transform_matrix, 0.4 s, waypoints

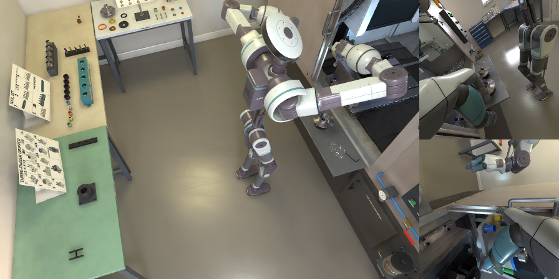R 610 184 369, 74 2 -67, -15 98 -13, 112, tips 23 14 156, 38 178 119, 2 116 153. L 373 420 196, 1 1 -100, -6 100 1, 19, tips 22 -31 153, 23 -85 155, 9 -55 93. Base. Camera -613 -1071 1805, 11 52 -84, 96 -28 -5
right matrix: -0.652 -0.147 0.744 0.610 -0.196 0.980 0.022 0.184 -0.732 -0.132 -0.668 0.369; gripper: 0.112; thumb: 0.023 0.014 0.156; index: 0.038 0.178 0.119; middle: 0.002 0.116 0.153
left matrix: -0.998 -0.061 0.008 0.373 -0.061 0.998 0.006 0.420 -0.009 0.006 -1.000 0.196; gripper: 0.019; thumb: 0.022 -0.031 0.153; index: 0.023 -0.085 0.155; middle: 0.009 -0.055 0.093
base: 0.000 0.000 0.000

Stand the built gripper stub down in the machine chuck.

right matrix: -0.650 -0.147 0.746 0.603 -0.192 0.981 0.026 0.184 -0.736 -0.126 -0.665 0.376; gripper: 0.097; thumb: 0.015 0.026 0.154; middle: 0.001 0.103 0.152
left matrix: -0.998 -0.062 0.014 0.369 -0.062 0.998 0.007 0.419 -0.015 0.006 -1.000 0.198; index: 0.022 -0.085 0.154
base: 0.001 0.000 0.000
